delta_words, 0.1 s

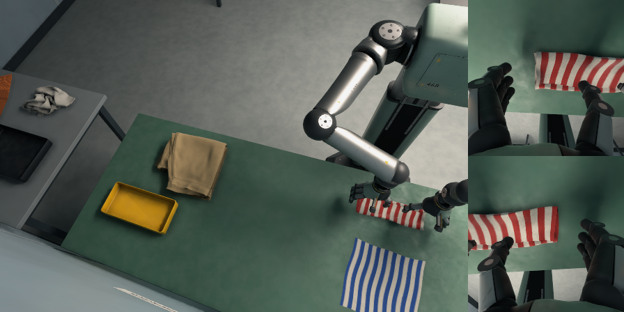R 424 1216 420, -1 100 0, -94 -1 34, 110, tips 0 -66 145, 23 63 147, 0 62 147, -23 63 147. L 618 1218 352, 0 100 1, -94 0 34, 111, tips 0 65 146, 23 -63 147, 0 -63 147, -23 -63 147. Base. Camera 1280, -9 88 47, 100 10 0

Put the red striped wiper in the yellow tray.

R right 1 down 2 near 1 close 16t500508500i500489500m500490500r500490500 L left 1 down 2 close 16t500493500i500510500m500511500r500510500 B500500500
